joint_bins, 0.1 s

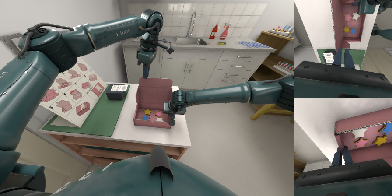R joints 92 28 -116 104 -117 63 -94, 486 -97 58, 35 -1 -94, -1 100 -1, 9. L joints 103 12 -89 69 -85 101 -47, 535 56 287, 6 11 -99, -97 24 -3, 10. Torso joints 402. Base. Head 6 43. Camera 111 8 534, 72 7 -69, 10 -100 0

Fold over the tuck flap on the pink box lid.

128 128 128 128 128 128 128 21 125 123 130 107 128 122 133 23 128 128 128 128 128 128
